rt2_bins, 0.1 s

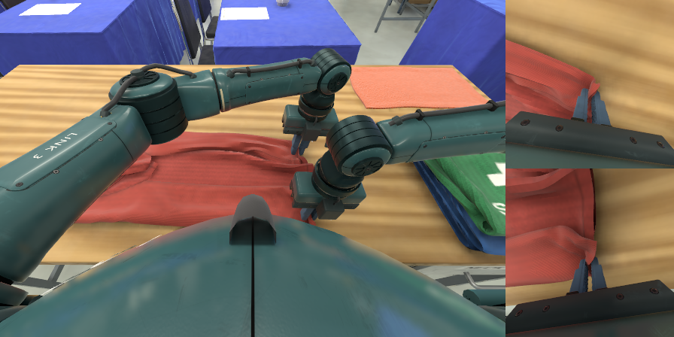R 275 -118 816, 0 6 -100, 1 -100 -6, 8. L 455 -117 815, 0 8 -100, -1 -100 -8, 9. Base. Head 0 54. Camera 102 0 1216, 59 0 -81, 0 -100 0

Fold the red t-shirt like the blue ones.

0 128 128 128 128 128 128 236 128 128 128 128 128 128 236 128 128 128 128 128
